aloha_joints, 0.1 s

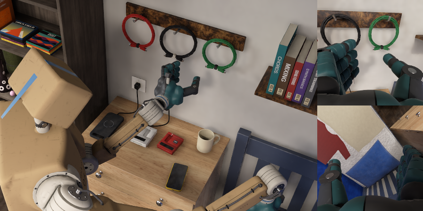R joints 54 15 59 17 -111 -82, 662 -243 258, 0 0 -100, 0 100 0, 156, tips 0 -96 181, 43 93 184, 14 93 184, -14 93 184, -43 93 184. L joints 15 -4 119 -59 -57 129, 611 372 474, 76 65 1, 65 -76 3, 69, tips 0 49 181, 43 -45 184, 14 -45 184, -14 -45 184, -43 -45 184. Torso joints 718. Camera 44 -884 1542, 25 70 -67, 95 -31 4
[0.259, -0.070, 2.069, -1.027, -0.990, 2.248, 0.44, 0.000, 0.049, 0.181, 0.043, -0.045, 0.184, 0.014, -0.045, 0.184, -0.014, -0.045, 0.184, -0.043, -0.045, 0.184, 0.938, 0.255, 1.026, 0.290, -1.934, -1.426, 1.00, 0.000, -0.096, 0.181, 0.043, 0.093, 0.184, 0.014, 0.093, 0.184, -0.014, 0.093, 0.184, -0.043, 0.093, 0.184, 0.718]

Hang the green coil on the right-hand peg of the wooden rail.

done
